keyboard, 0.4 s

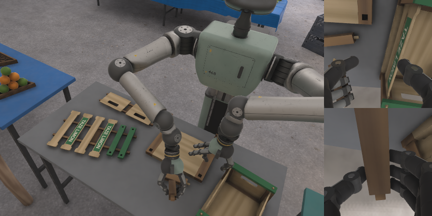R 96 900 452, 7 82 -56, 100 -9 -1, 23, tips 0 -21 144, 23 19 146, 0 20 146, -23 20 146. L 265 812 534, -3 100 1, 85 3 -52, 53, tips 0 37 145, 23 -103 129, 0 -35 147, -23 -102 129. Base. Camera 1827, 4 69 72, 100 -6 0

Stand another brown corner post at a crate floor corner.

R> a10 r24 k12 e18 l18 x15 L> a12 r12 s16 q6 j11
